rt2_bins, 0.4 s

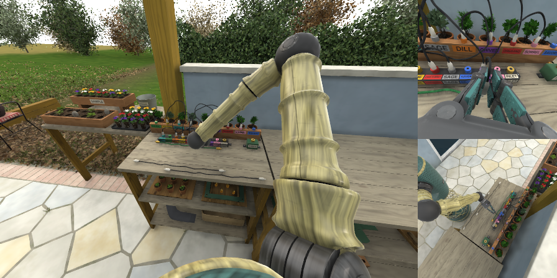R 718 -478 108, 52 -68 -52, -84 -53 -14, 12. Base. Head -36 35. Camera 122 -52 616, 66 -48 -57, -59 -81 0

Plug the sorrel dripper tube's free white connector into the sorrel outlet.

0 124 103 137 77 107 151 254 128 128 128 128 128
